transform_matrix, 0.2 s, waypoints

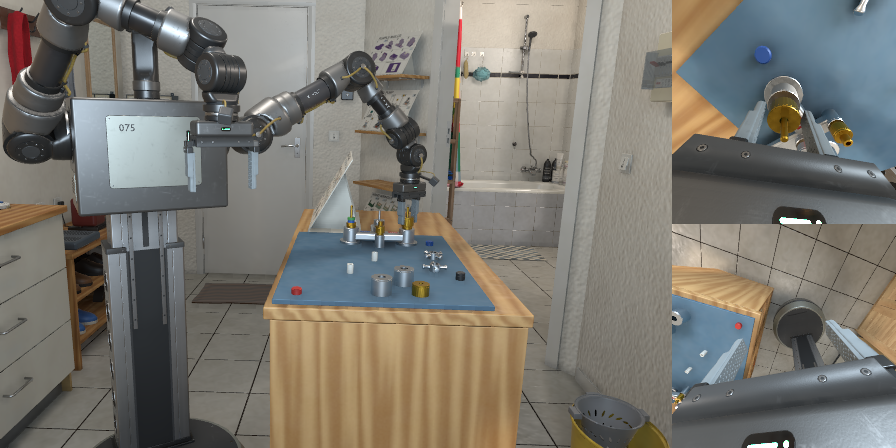R 453 61 1144, 0 0 -100, 0 -100 0, 110. L 118 774 952, 0 -1 -100, 20 -98 1, 50. Base. Camera 1456 -258 1292, -85 49 -21, 49 87 3
right matrix: 1.000 0.000 -0.001 0.453 0.000 -1.000 0.000 0.061 -0.001 0.000 -1.000 1.144; gripper: 0.110
left matrix: 0.980 0.199 0.002 0.118 0.199 -0.980 -0.008 0.774 0.000 0.008 -1.000 0.952; gripper: 0.050
base: 0.000 0.000 0.000

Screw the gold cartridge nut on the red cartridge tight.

right matrix: 1.000 0.000 0.000 0.452 0.000 -1.000 0.000 0.062 0.000 0.000 -1.000 1.144
left matrix: 0.401 0.916 0.005 0.118 0.916 -0.401 -0.004 0.774 -0.002 0.006 -1.000 0.952
